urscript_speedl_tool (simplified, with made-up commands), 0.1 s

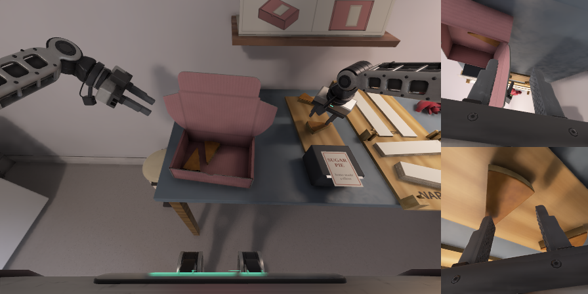R 383 435 468, 12 96 27, -77 -8 63, 53. L -225 331 409, 70 71 1, -2 0 100, 42. Base. Head 0 53. Camera 490, 0 80 60, 100 0 0

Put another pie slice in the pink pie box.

right: speedl(in_tool([0.015, -0.017, -0.001, 0.23, 0.18, 0.70]), a=5)
right: rq_move(132)
left: speedl(in_tool([0.000, 0.000, 0.000, 0.00, 0.00, 0.00]), a=5)
left: rq_move(159)
set_base([0.000, 0.000, 0.00])
set_head([0.00, 0.00])
